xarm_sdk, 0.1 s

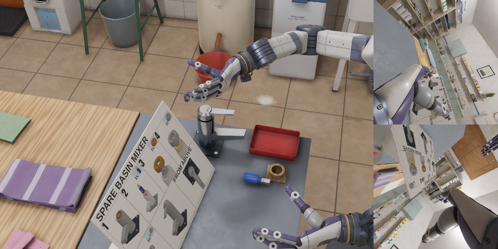R 663 -213 333, 98 -13 16, 17 96 -24, 96, tips 15 -12 123, 21 106 124, 4 106 125, -13 107 122, -28 104 102. L 520 233 337, 72 -67 15, -69 -70 18, 96, tips 15 12 123, 21 -106 124, 4 -106 125, -13 -107 122, -28 -104 102. Camera 685 781 1218, 0 -68 -73, -99 8 -7
right.set_servo_cartesian([662.7, -212.9, 333.0, -55.5, 73.2, -64.3])
right.set_gripper_position(850)
right.move_thumb(15.0, -12.1, 123.1)
right.move_index(21.1, 105.7, 124.2)
right.move_middle(4.0, 106.3, 125.3)
right.move_ring(-12.5, 106.7, 121.6)
right.move_little(-28.1, 104.4, 102.2)
left.set_servo_cartesian([519.9, 233.3, 336.8, 49.8, -76.3, 86.4])
left.set_gripper_position(850)
left.move_thumb(15.0, 12.0, 123.1)
left.move_index(21.1, -105.6, 124.2)
left.move_middle(4.0, -106.2, 125.3)
left.move_ring(-12.6, -106.9, 121.5)
left.move_little(-28.2, -104.4, 102.2)

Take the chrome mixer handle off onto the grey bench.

right.set_servo_cartesian([661.0, -201.9, 295.5, -116.3, 76.1, -120.7])
right.move_thumb(14.9, -12.0, 123.1)
right.move_index(21.1, 105.6, 124.3)
right.move_ring(-12.6, 106.7, 121.6)
left.set_servo_cartesian([520.0, 233.1, 336.7, 49.9, -76.3, 86.3])
